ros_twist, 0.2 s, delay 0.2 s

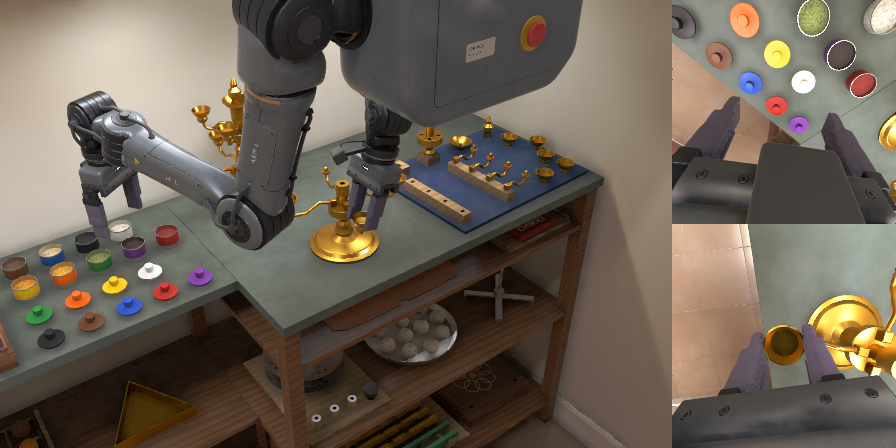R 214 10 138, 3 27 -96, 100 6 5, 40. L 459 400 169, 0 0 -100, 57 -82 0, 94. Base. Camera -722 682 898, 70 -45 -56, -56 -82 -3

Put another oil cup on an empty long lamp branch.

right_twist: {linear: {x: -0.001, y: 0.001, z: 0.002}, angular: {x: 0.00, y: 0.00, z: 0.00}}
right_gripper: {position: 0.053}
left_twist: {linear: {x: 0.000, y: 0.000, z: 0.000}, angular: {x: 0.00, y: 0.00, z: 0.00}}
left_gripper: {position: 0.094}
cmd_vel: {linear: {x: 0.000, y: 0.000}, angular: {z: 0.00}}
